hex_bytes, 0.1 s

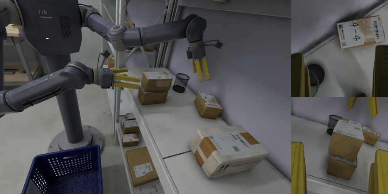R -15 282 558, 88 13 45, 46 -13 -88, 110. L 330 250 622, 47 88 -11, -14 -5 -99, 110. Camera 1395, 9 56 82, 99 -15 0

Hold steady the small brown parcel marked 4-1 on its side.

7F081383579284A8810027D085A85E7BB7C98DB002
